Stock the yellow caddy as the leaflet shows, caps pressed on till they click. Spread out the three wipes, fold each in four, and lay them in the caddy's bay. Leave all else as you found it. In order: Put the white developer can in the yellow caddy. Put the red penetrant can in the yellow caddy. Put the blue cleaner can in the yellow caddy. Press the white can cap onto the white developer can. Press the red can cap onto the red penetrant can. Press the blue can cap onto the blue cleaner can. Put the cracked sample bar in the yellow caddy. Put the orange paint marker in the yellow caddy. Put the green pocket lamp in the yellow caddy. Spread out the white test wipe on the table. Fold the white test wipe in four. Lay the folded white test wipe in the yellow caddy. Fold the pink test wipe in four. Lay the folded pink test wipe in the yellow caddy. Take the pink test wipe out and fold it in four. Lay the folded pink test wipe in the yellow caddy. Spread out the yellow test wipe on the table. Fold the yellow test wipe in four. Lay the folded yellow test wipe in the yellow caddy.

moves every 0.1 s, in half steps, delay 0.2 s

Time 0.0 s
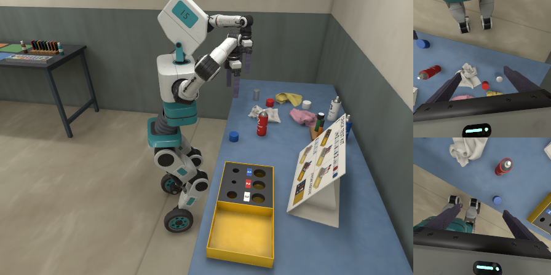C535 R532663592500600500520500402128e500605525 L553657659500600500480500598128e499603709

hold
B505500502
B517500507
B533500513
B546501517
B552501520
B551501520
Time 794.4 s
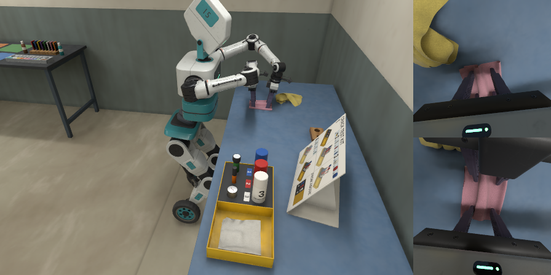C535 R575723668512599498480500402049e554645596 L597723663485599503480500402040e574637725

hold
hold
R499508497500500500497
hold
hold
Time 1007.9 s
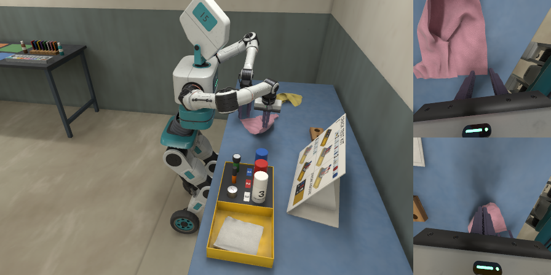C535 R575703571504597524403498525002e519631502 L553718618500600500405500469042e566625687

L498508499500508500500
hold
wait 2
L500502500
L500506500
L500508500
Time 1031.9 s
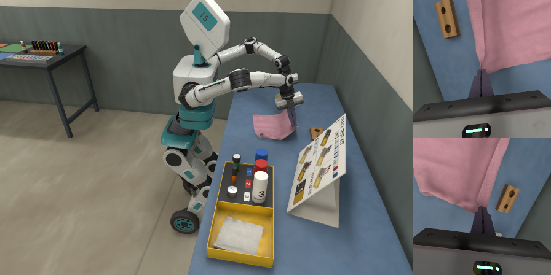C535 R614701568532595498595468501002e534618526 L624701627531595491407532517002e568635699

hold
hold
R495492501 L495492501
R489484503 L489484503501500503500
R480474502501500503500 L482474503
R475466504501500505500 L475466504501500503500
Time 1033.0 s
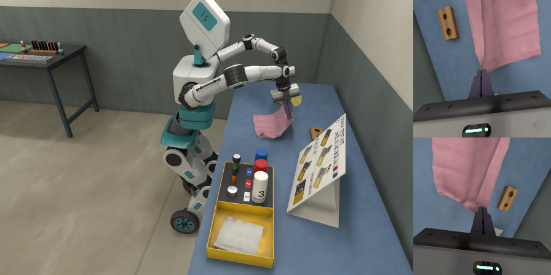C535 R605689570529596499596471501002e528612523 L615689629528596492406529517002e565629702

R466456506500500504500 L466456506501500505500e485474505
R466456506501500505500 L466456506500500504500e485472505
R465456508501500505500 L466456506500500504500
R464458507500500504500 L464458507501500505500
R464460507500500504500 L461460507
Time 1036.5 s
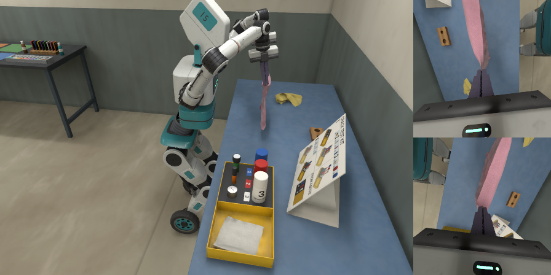C535 R571645575518598500598482501002e508597524 L582645635517598494403518517002e551609705

hold
hold
hold
hold
hold
hold
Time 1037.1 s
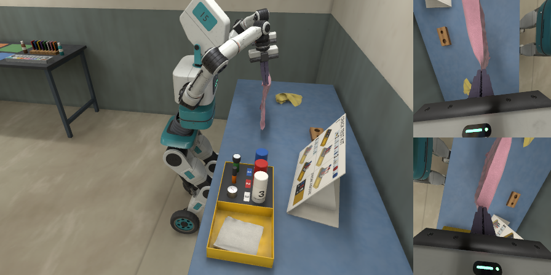C535 R571645575518598500598482501002e508597524 L582645635517598494403518517002e551609705

R486500504501500503500 L487500502501500503500e492492502
R471498506 L472498504501500505500e482484508
R457496507501500505500 L458496508501500505500e474480513
R447496508500500507500 L447496511501500505500e477486516
R444496509502500508500 L443496511500500507500e484492516
R443496511502500508500 L443496511500500507500
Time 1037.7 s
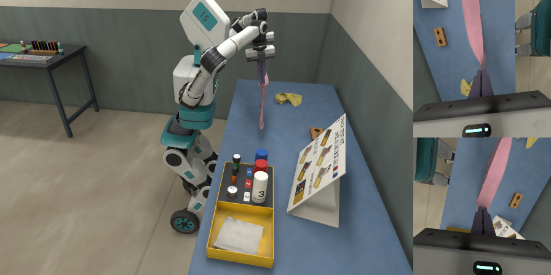C535 R564644577515599501599485501002e504596522 L575644636514599494403514517002e547606708

R443496511500500507500 L443496511502500508500
R443496511500500507500 L443496511502500508500
R444496509502500508500 L444496509502500508500
R444498509502500508500 L446496510502500508500
R448498509500500507500 L450498510500500507500
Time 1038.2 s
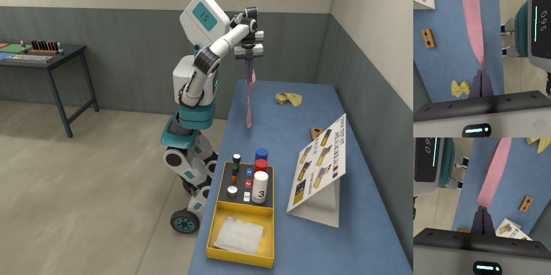C535 R548643580509600502600491500002e499596520 L559643639507600495402508517002e543604711

R456498509500500507500 L456500509500500507500e485494510
R465500508500500507500 L464500507
R472502504501500505500 L472502504501500505500
R483504502501500505500e491498499 L483504502501500505500
R495504501
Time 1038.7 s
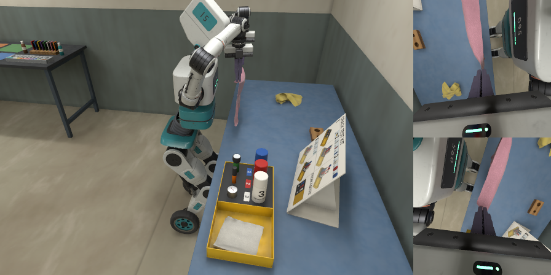C535 R536643582503600503600497500002e495596519 L547643641502600496402503517002e540603714

R512506500 L513506498
R528508496 L528508496
R539512493 L539512493
R543514490499500497500 L542514492499500497500
R544514491 L543516493
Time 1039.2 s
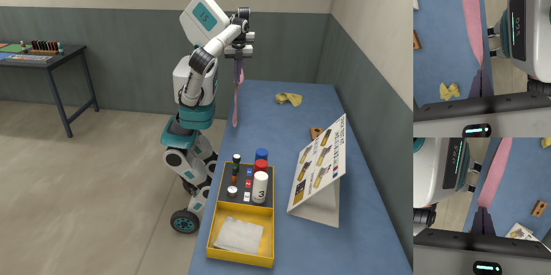C535 R539645581501600503600499500002e497596519 L549645641500600497402500518002e543604712

R543516493500500496500 L544516491499500495500
R546518492500500496500 L546516492
R544516491499500495500 L544516491499500497500e508504493
R543516493 L544516491500500496500
R543518493500500496500 L543516493499500495500
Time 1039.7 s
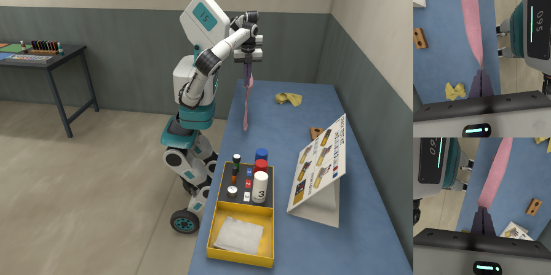C535 R551649579504600503600496500002e503598520 L561649639502600496402503518002e547607710

R544520491499500495500 L543520493499500495500
R543522493499500495500 L543522493499500495500
R541522494499500495500 L542522492499500495500
R539520493499500495500 L539522493499500495500
R529516494 L529516494
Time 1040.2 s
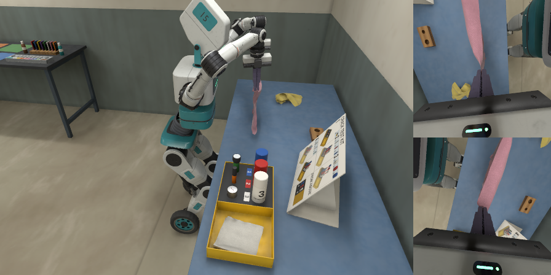C535 R562654577507600502600493501002e508599520 L572654637506600496402507518002e550609709

R519512495499500497500 L518510497499500497500
R510506499 L508504498499500497500
L503502499
R500498500501500498500
hold
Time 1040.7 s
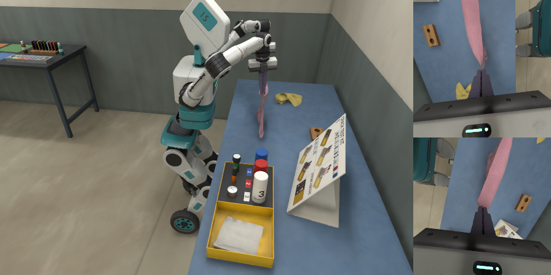C535 R569658576510599501599490501002e511601521 L579658635509599495402510518002e552611708

hold
hold
hold
hold
hold
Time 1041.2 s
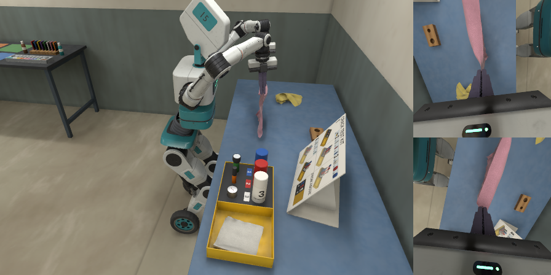C535 R569658576511599502599489501002e510601520 L579658635509599495402510517002e552611708

hold
hold
hold
hold
hold
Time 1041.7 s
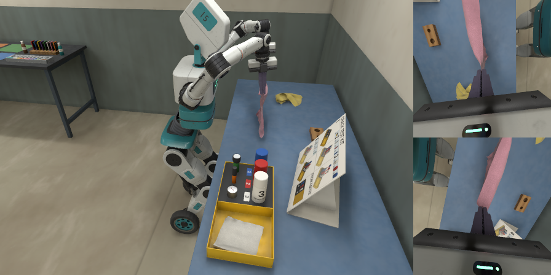C535 R569658576511599502599489501002e510601520 L579658635509599495402510517002e552611708

hold
hold
hold
hold
hold
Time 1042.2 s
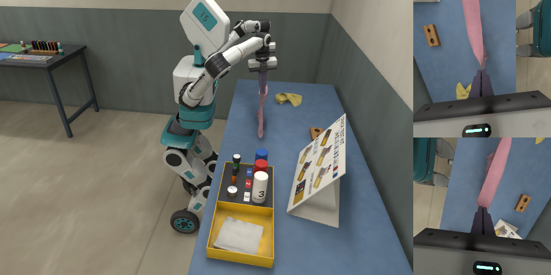C535 R569658576511599502599489501002e510601520 L579658635509599495402510517002e552611708

hold
hold
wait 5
R492494502 L492492502
R482486503499500502500 L482486503
R474478505 L474478505
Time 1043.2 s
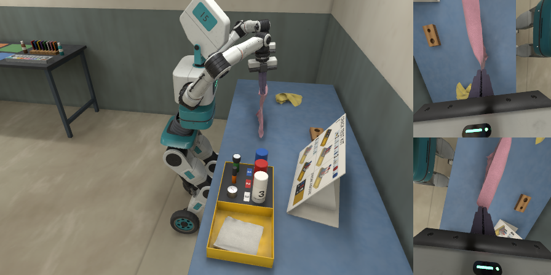C535 R569658576511599502599489501002e510600520 L579658635509599495402510517002e552611708

R471476506501500503500e480488502 L471476506501500503500
R467480504 L466480506
R465484505501500503500 L465486505500500504500
R461492507500500504500 L461492507501500505500e486490508
R457498510501500505500 L458498508501500505500
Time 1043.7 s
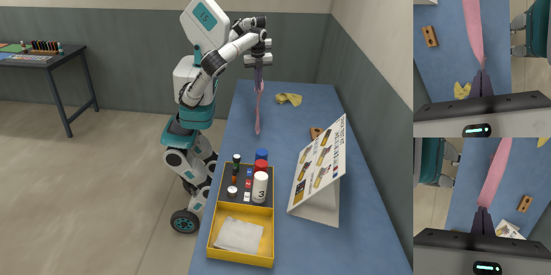C535 R561652577509600502600491501002e505598520 L571652637508600495402509518002e549609710

R456500509501500505500 L457500507501500505500
R457502507501500505500 L457500507
R457502507501500505500 L456502509501500505500
R456500509501500505500 L456502509501500505500
R456500509500500504500 L456500509501500505500
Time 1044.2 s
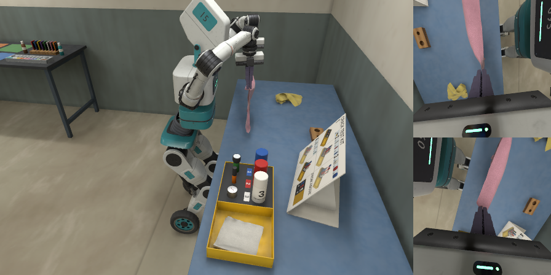C535 R549652579505600503600495500002e501598518 L559652639504600496402505518002e546607713

R457500507500500504500 L456500509501500505500
R459502506501500505500 L461502507e488494509
R466504506 L466502506500500504500e488494509
R474504505501500503500 L472504504
R479504504 L479506504
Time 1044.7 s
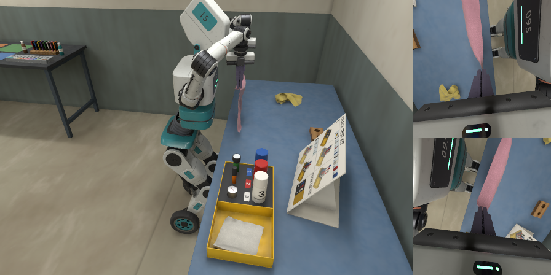C535 R537652581501600504600499500002e496598516 L548652641500600497402501518002e543606715

R482506503 L482506503
R482506503 L482504503
R484504504 L485504503
R487504502 L487506502
R497506501e510508494 L497506501
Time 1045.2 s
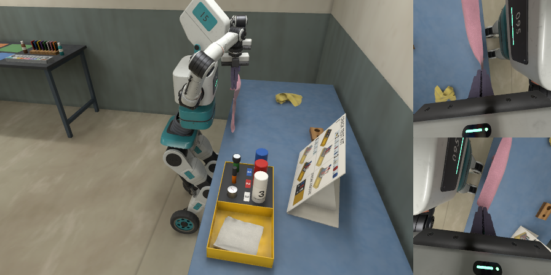C535 R532654582501600504600499500002e494598515 L542654642499600496402500517002e542606717

R505508499e517510494 L505506499
R511508497e515508497 L511508497
R514506496 L514508496
R518508497 L518506497
R524510495 L524508495501500498500
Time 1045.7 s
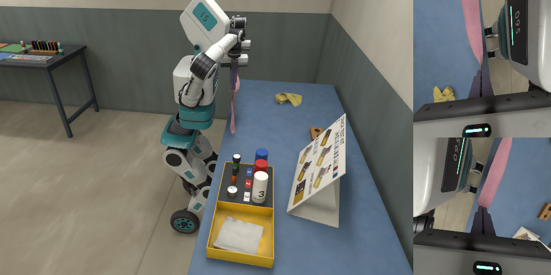C535 R532655582500600504600500500002e497600514 L543656642499600497402500518002e543607717

R525508496499500497500 L525510496
R524508495 L524510495499500497500
R524508495 L524508495
R525510496 L525508496499500497500
R528510496499500497500 L528510496e504502498
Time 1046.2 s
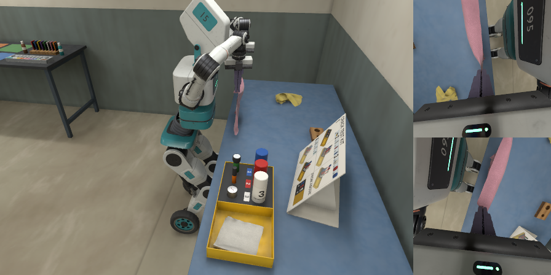C535 R538658581501600503600499500002e500601514 L549658641500600497402501518002e545609716

R528510496 L529510494499500497500
R531512495499500497500 L531510495
R534512494499500497500 L534512494499500497500
R535512492499500497500 L534514494
R534512494500500496500 L534512494499500497500
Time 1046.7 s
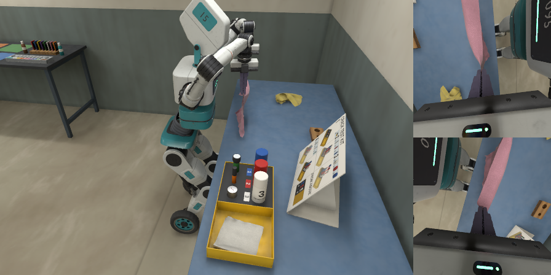C535 R547661580503600503600497501002e504602515 L557661639502600496402503518002e547610714

R533512496 L532512493499500497500
R531514495499500497500 L531512495500500496500
R531516495 L531516495500500496500
R529516494500500496500 L531518495498500496500
R529518494499500495500 L531518495498500496500e505504499
